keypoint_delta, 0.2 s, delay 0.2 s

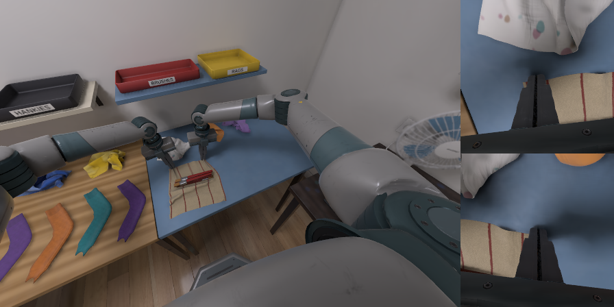R -144 634 516, -10 99 -5, 92 12 38, 2. L -293 631 458, 11 99 5, 90 -12 41, 2. Base. Head -23 49. Camera 649, 0 76 65, 100 0 0

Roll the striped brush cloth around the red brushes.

R500499502504501501496500498 L499500500497501498505500502
